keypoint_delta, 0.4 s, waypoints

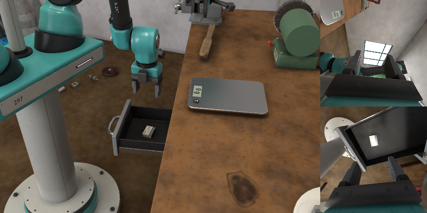R -47 646 1012, -1 100 1, 95 1 -31, 70. L 112 370 1053, -28 1 -96, 0 -100 -1, 60. Camera 1365, 0 58 82, 100 0 0

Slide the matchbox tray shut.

R500498501500500498500500498 L500500500
